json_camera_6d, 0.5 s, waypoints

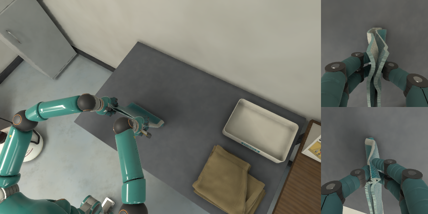R -74 92 992, 28 8 96, -47 88 6, 0, tips 0 -11 146, 12 4 147, -12 4 148. L -236 3 1062, 28 9 96, 47 -88 -5, 0, tips 0 10 146, 12 -6 147, -12 -5 147. Base. Camera 1170, -10 -39 -92
{"right": {"position": [-0.074, 0.092, 0.992], "rotation": [0.835, 0.472, -0.283, -0.475, 0.878, 0.063], "gripper": 0.000, "thumb": [0.000, -0.011, 0.146], "index": [0.012, 0.004, 0.147], "middle": [-0.012, 0.004, 0.148]}, "left": {"position": [-0.236, 0.003, 1.062], "rotation": [-0.840, -0.462, 0.286, 0.467, -0.883, -0.054], "gripper": 0.000, "thumb": [0.000, 0.010, 0.146], "index": [0.012, -0.006, 0.147], "middle": [-0.012, -0.005, 0.147]}, "base": [0.000, 0.000, 0.000]}

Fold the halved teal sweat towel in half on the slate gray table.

{"right": {"position": [-0.107, 0.129, 0.944], "rotation": [0.829, 0.474, -0.297, -0.504, 0.863, -0.027], "gripper": 0.000, "thumb": [0.000, 0.021, 0.125], "index": [0.012, -0.020, 0.133], "middle": [-0.012, -0.022, 0.132]}, "left": {"position": [-0.276, 0.038, 1.016], "rotation": [-0.842, -0.462, 0.279, 0.490, -0.871, 0.038], "gripper": 0.000, "thumb": [0.000, -0.022, 0.126], "index": [0.012, 0.019, 0.133], "middle": [-0.012, 0.021, 0.132]}, "base": [0.000, 0.000, 0.000]}
